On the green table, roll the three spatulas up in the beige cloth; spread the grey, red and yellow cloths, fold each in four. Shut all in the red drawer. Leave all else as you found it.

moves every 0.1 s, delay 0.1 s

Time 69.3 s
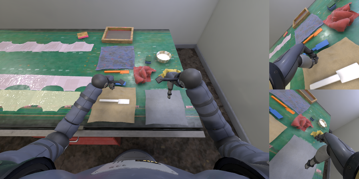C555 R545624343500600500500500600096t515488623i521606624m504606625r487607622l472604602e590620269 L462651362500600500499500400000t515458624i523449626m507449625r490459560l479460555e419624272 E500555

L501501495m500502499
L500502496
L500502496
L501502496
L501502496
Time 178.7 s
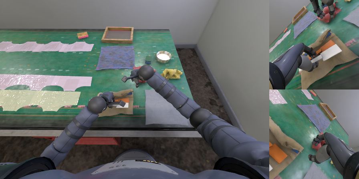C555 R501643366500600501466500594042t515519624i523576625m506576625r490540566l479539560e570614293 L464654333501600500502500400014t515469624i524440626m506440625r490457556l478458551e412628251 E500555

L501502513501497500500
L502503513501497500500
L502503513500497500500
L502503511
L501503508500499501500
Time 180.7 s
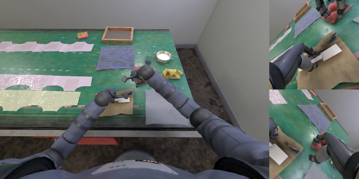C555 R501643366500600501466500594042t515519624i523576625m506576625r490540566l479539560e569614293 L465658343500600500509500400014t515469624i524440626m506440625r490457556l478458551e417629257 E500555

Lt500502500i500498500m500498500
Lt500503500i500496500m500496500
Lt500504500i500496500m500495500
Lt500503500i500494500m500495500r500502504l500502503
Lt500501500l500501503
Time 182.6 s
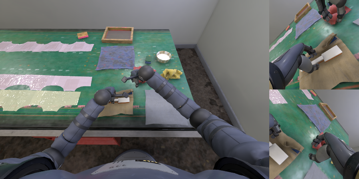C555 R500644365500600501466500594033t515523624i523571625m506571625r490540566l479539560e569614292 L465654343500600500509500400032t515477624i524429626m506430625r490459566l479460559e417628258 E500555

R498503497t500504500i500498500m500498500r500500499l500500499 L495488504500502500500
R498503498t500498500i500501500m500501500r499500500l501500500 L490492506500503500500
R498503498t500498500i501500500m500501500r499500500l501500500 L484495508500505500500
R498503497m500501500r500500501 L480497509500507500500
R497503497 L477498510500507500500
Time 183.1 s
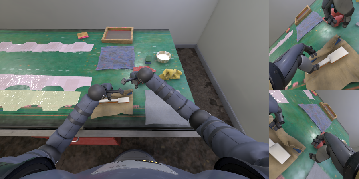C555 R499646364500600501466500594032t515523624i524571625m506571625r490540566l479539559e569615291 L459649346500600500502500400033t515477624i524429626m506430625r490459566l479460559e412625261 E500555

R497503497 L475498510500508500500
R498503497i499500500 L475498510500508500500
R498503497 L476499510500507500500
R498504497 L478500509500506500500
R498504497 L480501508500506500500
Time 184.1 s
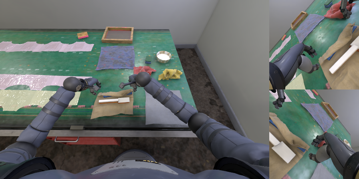C555 R497650361500600501466500594033t515523624i523571625m506571625r490540566l479539559e568617289 L437650356501600500479500402033t515477624i524429626m506430625r490459566l479460559e395616262 E500555

hold
R500500500
hold
Rt500503500i500496500m500497500
R498501498500499500500t500504500m500496500
R496502495500497500500i500496500m500496500
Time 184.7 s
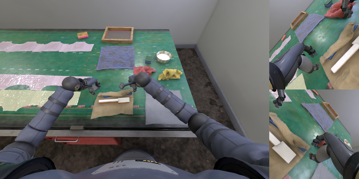C555 R497650361500600501466500594029t515524624i523569625m506569625r490540566l479539559e568617289 L436650356501600500479500402033t515477624i524429626m506430625r490459566l479460559e394615262 E500555

R495503494500496500500t500501500i500499500m499500500
R495505494500496500500t501507499i500496499m500497499r500500498l500500499
R495506494500497500500t500501500i500499500m500499500r500500499l499500500
R497507496500498500500t500507498i500496499m500496499r500500498l500500499
R498509498t499500500i500501500m500500501r500500501l500500501
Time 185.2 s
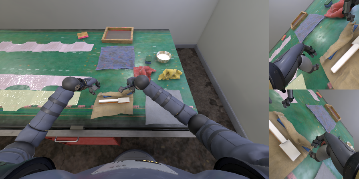C555 R494653358500600501460500592019t515530623i523564625m506565625r490540565l478539559e568618288 L436650356501600500479500402033t515477624i524429626m506430625r490459566l479460559e394615262 E500555

R499510498t500506499i500497500m500498500r500501499l501500499
R499509499t500498501i500501501m500501501r500500501l500500501
R500507499t500496501i500502500 L500500500
Ri500502500l500500501
R500501500
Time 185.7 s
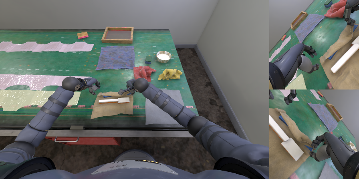C555 R494657357500600501460500592020t515530624i523565625m506565625r490540566l478539560e567619286 L436650356501600500479500402033t515477624i524429626m506430625r490459566l479460559e394615262 E500555

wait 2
R500499501t500504500i500497500m500496500
R500499502i500496500m500495500
R500500502t500504500i500496500m500495500
R499500502t500504500i500496500m500495500
R499500502i500496500m500495500
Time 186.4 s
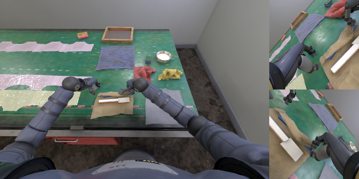C555 R494657358500600501460500592013t515533624i523561625m506560625r490540566l479539560e567619287 L436650356501600500479500402033t515477624i524429626m506430625r490459566l479460559e394615262 E500555

Rt500503500i500496500m500495500
Rt500503500i500496500m500495500
Rt500504500i500496500m500495500
Rt500504500i500496500m500494500
Rt500504500i500495500m500494499
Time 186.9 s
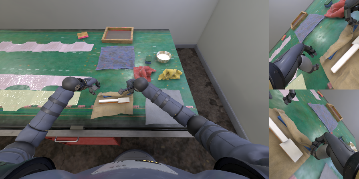C555 R493657358500600501460500592002t515537624i524555625m506553626r490540566l479539560e567619287 L436650356501600500479500402033t515477624i524429626m506430625r490459566l479460559e394615262 E500555

Rt500504500i500495500
Rt500504500i500495499
Rt500505500i500495499m500498500
Rt500506500
Rt500507499
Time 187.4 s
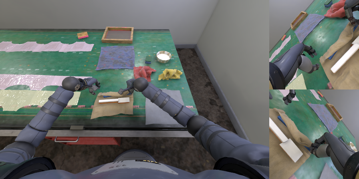C555 R493657358500600501460500592000t515540625i524550625m506549626r490540566l479539560e567619287 L436650356501600500479500402033t515477624i524429626m506430625r490459566l479460559e394615262 E500555

Rt500506498m500496498
Rt500513495i497494498m499493496r500500498l500500498
Rt501520492i496491496m498489494r500500497l501500497
Rt502524490i496489495m498487493r500500497
Rm500488493r500500497l501501497 L502501498498499501500
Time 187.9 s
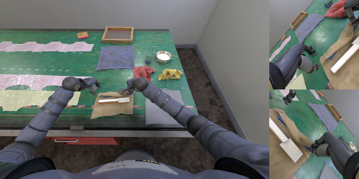C555 R493657358500600501460500592000t514544625i524549625m504547625r490540564l479539557e567619287 L436650356501600500479500402033t515477624i524429626m506430625r490459566l479460559e394615262 E500555

Rr500500497 L504502496495498501500
Rr500500497l500500498 L505503494492497502500
R500500501r500500497l500500498 L506505492490497502500
Rl500500498 L506506493491497502500
Rr500501497l500501498 L504507494493497502500
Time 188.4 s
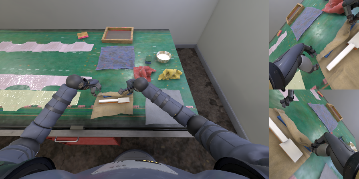C555 R493657359500600501460500592000t516546624i525549625m505545624r490540559l479540554e567619287 L438652353498599488483487402033t515477624i524429626m506430625r490459566l479460559e397616265 E500555

Rl500501498 L502508496
L501509499499500500500
Rr499501499l500501499 L501509500
Rl500501499 L500507500
Rr500502499 L500505500
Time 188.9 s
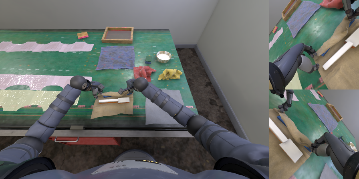C555 R493657359500600501460500592000t516546624i525549625m505545624r490541557l478542551e567619287 L439657351497598483485482403033t515477624i524429626m506430625r490459566l479460559e399617266 E500555

hold
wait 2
R500500501500501500500r499501500 L500500501
R500499503500502500500 L500500503
R501499505500502500500 L500500505
R501500506500503500500 L500500507
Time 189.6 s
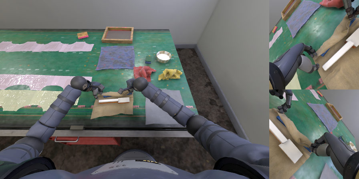C555 R493657359500600501461500592000t516546624i525549625m505545624r490543556l478542551e566619287 L439658352497598483485483403033t515477624i524429626m506430625r490459566l479460559e399617266 E500555

R501500506500503500500 L500501507500499500500
R500500506500503500500 L500501506
R500499507 L500501506
R500500507500502500500 L500501506
R500500506500502500500 L500501506
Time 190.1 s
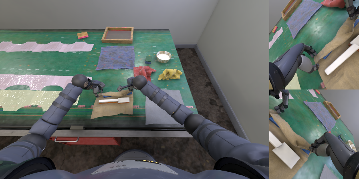C555 R494657363500600500466500594000t516546624i525549625m505545624r490543556l478542551e564618289 L439658355497598483486482403033t515477624i524429626m506430625r490459566l479460559e401617269 E500555

R501501506500502500500 L500502506
R501501506 L499503505
R501501506501501500500t499498500i498501500m501506501r500499501l501500501 L499502505
R500500505501501500500t499497500i499502500r500498504l501498504 L500502505
R500500504500501500500m500505501r500498506l501498506 L500501504
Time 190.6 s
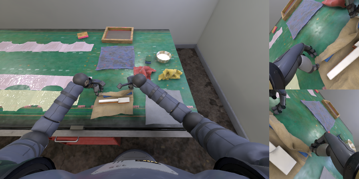C555 R494658366500600501469499595000t516545624i525550626m505546625r490543556l478542551e562617290 L438660359497598483486482403033t515477624i524429626m506430625r490459566l479460559e402617271 E500555

Rt499501499i499498499m500501500r500498506
R500500501t499503499i499497499r500499503 L500500500
R500500500t499503499r500500499l500500499
hold
Rt499502499m499500500
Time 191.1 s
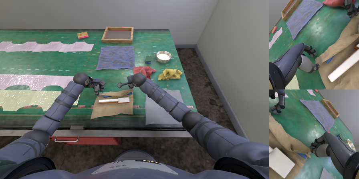C555 R494658367500600501469499595000t516545624i525552626m506549625r490541562l478540556e562617290 L438660360497598483486483403033t515477624i524429626m506430625r490459566l479460559e403617272 E500555

R499496499t499496500i500502500m500505501r500500501l501500501e503497503
R499492499500499500500t499487500i500509500m500514501r500500502e503496504
R498489499500497500500t499481500i502515500m500520502r500501503l501499503
R496488497500496500500t500484500i500515500m500515500r500500502
R495489496500496500500i499509500m500507500r500500502l500500502
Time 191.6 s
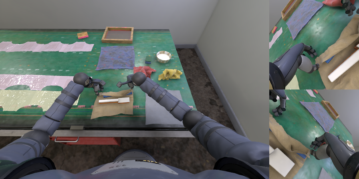C555 R493655367500600501467499595012t515534624i525560626m505562626r490541563l479539557e563616292 L438660360497598483486483403033t515477624i524429626m506430625r490459566l479460559e403617272 E500555

R495492495500496500500
R495496493500494500500r500500502l500500501
R493498491500493500500t500500501i500499500m501499500
R492498489500492500500
R492499487500491500500
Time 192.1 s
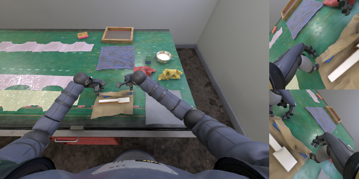C555 R490651364500600501458499591029t515524624i524569626m506569626r490541566l479539559e563615292 L438660360497598483486482403033t515477624i524429626m506430625r490459566l479460559e403617272 E500555

R492499487500492500500m500500499
R492500488499493500500
R494502490
R496505492
R498509495500499500500
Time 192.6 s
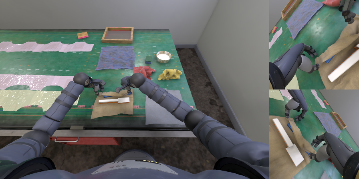C555 R486651357501600501447500584028t515525625i524568626m506568625r490541566l479539560e564616291 L438660360497598483486483403033t515477624i524429626m506430625r490459566l479460559e403617272 E500555

R499512498
R500511500
R500508500
hold
hold
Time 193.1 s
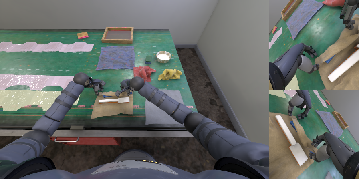C555 R485656356501600501446500584028t515525625i524568626m506568625r490541566l479539560e564617289 L438660360497598483486483403033t515477624i524429626m506430625r490459566l479460559e403617272 E500555

R500500500
hold
Rt500505500i500495500m500497501
R500502500500500501500i500494500m500496501
R501504501t500505500i500494500m500495500
Rt500505500i500494500m500494500
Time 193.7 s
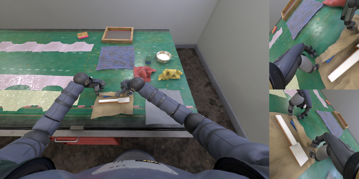C555 R485657356500600501446499584020t515529625i524563626m506565626r490541566l479539560e564617289 L438660360497598483486483403033t515477624i524429626m506430625r490459566l479460559e403617272 E500555

Rt500504500i500494500m500494500
Rt500505500i500493500m500494500
Rt499505500i499493500m500494500
Rt499505500i499493500m500494500
Rt500505500i500494499m500494500
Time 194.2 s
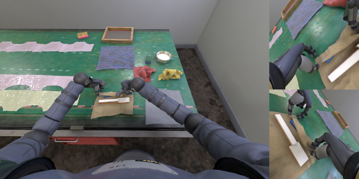C555 R485658356500600501446499584004t515536625i524554626m506556626r490541566l479539560e564618289 L438660360497598483486483403033t515477624i524429626m506430625r490459566l479460559e403617272 E500555

Rt500505499i500494498m500494499
Rt500506500m500494500
Rt500507499m500495499
Rt501506500i499499500m500497499
Rt501512496i498496499m499494496r500500499l500500499
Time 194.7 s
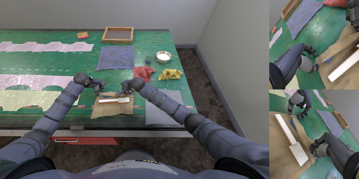C555 R485658356500600501446499584000t514539626i524549625m507551627r490541566l479539560e564618289 L438660360497598483486483403033t515477624i524429626m506430625r490459566l479460559e403617272 E500555

Rt502520492i497491497m499489494r500500497l501500497
Rt503526489i496488495m498486492
Rt503525489r500500497l501501497
Rm496487493r500500497l501500497
Rl500500498
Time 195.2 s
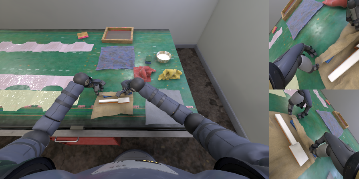C555 R485658356500600501446499584000t515540625i523548625m509550626r490541563l479539556e564618289 L438660360497598483486483403033t515477624i524429626m506430625r490459566l479460559e403617272 E500555

Rr500500497l500500498
Rl500500498
R500500500500501500500r500501497l500501498
R500499501l500501498
R500497502499501500500r500501498
R500495503499502500500r500501498l500501499
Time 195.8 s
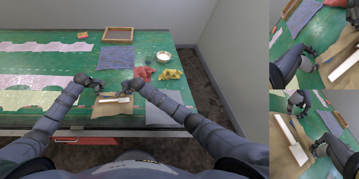C555 R485658357500600500447500585000t515540625i523548625m508549626r490541558l479540552e564618289 L438660360497598483486483403033t515477624i524429626m506430625r490459566l479460559e403617272 E500555

R501495504500503500500
R501495505500503500500r499501499l500501499
R501494505500503500500r499501499
R501494505500503500500
R501495504500503500500
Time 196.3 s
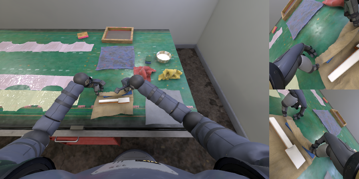C555 R486655359500600500451500587000t515540625i523548625m508549626r490543556l478541551e563617290 L438660360497598483486483403033t515477624i524429626m506430625r490459566l479460559e403617272 E500555

R501496503
R500497502500501500500
R500498501500501500500
hold
hold
hold
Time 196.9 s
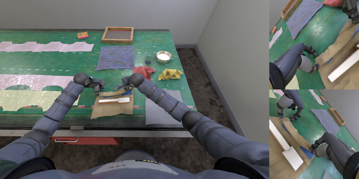C555 R486653360500600500454500589000t515540625i523548625m508549626r490543556l478542551e562616291 L438660360497598483486483403033t515477624i524429626m506430625r490459566l479460559e403617272 E500555

R500499502500501500500 L500499500
R500498503500502500500 L500497499501500499500
R501496504500503500500 L500495499502500499500
R501495505500503500500 L500495499503500499500
R501495506500503500500 L500494500503500500500
R502496506500504500500 L500494500503500500500
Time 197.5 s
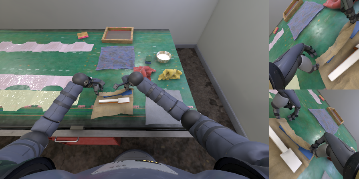C555 R486652362500600500457500590000t515540625i523548625m508549626r490543556l478542551e561616292 L438658360498599486486485402033t515477624i524429626m506430625r490459566l479460559e402617271 E500555

R502496506500504500500 L501494499503500499500
R502496505500504500500 L500495499504500499500
R502496505500503500500 L500494499504501500500
R502496505500503500500 L501494499504501500500
R502497506500504500500 L503495499504502499500
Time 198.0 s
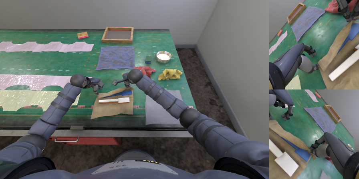C555 R487649365500600499464500593000t515540625i523548625m508549626r490543556l478542551e559615293 L439655360499600492485492401033t515477624i524429626m506430625r490459566l479460559e400617268 E500555

R503497506500504500500 L504495499504502499500
R503497505501503500500 L503495500504502499500
R502498504501502500500 L503496500503501499500
R501499502 L502498499502501500500
hold
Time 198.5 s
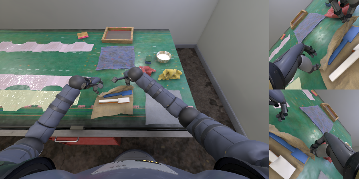C555 R488648368500600500469500595000t515540625i523548625m508549626r490543556l478542551e558614294 L440652360501600499482500402033t515477624i524429626m506430625r490459566l479460559e399617266 E500555

hold
hold
hold
L500500500
hold
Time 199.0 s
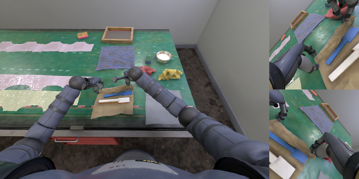C555 R488648368500600500469500595000t516540625i523548625m508548626r490543556l478542551e558614294 L440652359500600500482500402033t515477624i524429626m506430625r490459566l479460559e399617265 E500555

hold
hold
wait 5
R500500502499501499500
R500501504
R499502507498502499500
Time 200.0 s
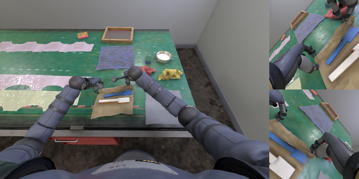C555 R488648369500600499470501595000t516540625i523548625m508548626r490543556l478542551e557613295 L440652359500600500482500402033t515477624i524429626m506430625r490459566l479460559e399617265 E500555

R499503508498502499500
R499503508498502499500
R500503508498502499500
R499504508498502500500
R499504507497502500500
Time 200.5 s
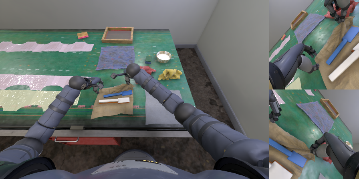C555 R488650373502600495474505596000t516540625i523548625m508548626r490543556l478542551e553611298 L440652359500600500482500402033t515477624i524429626m506430625r490459566l479460559e399617265 E500555

R499504507497503499500
R499504507498502499500
R499505506498502499500e496492508
R500506506497502499500e497490510
R500506507497502499500e495490509
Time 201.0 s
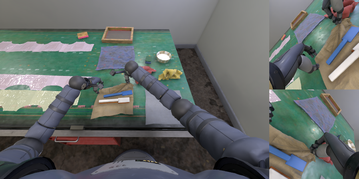C555 R487652377503599490478511597000t516540625i523548625m508548626r490543556l478542551e550607301 L440652359500600500482500402033t515477624i524429626m506430625r490459566l479460559e399617265 E500555

R499506506497502500500e494490508
R499507505497502500500e493491507
R499507505497502499500e492490507
R499507505497502499500e491490507
R499507505497502500500e491490506
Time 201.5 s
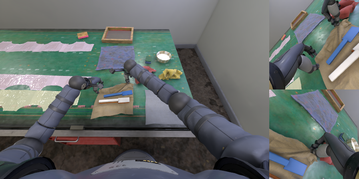C555 R487656380504599483482517597000t516540625i523548625m508548626r490543556l478542551e546602305 L440652359500600500482500402033t515477624i524429626m506430625r490459566l479460559e399617265 E500555

R500507504497501500500e493491505
R500505502498501499500e495493504
R500502501
hold
hold
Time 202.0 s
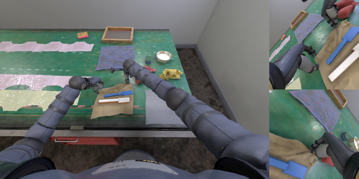C555 R487659381504598479484521596000t516540625i523548625m508548626r490543556l478542551e543597308 L440652359500600500482500402033t515477624i524429626m506430625r490459566l479460559e399617265 E500555

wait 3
Rt502524490i497490496m497490494
Rt501513494i499498499m498498497r500499502l500499501
Rt500496499i501511501m499511500r500498507l501499503
Rt499485499i501518501m500518500r500498506l501498507
Rt499483500i500518500m499518500
Ri500514499m499513500r500500502
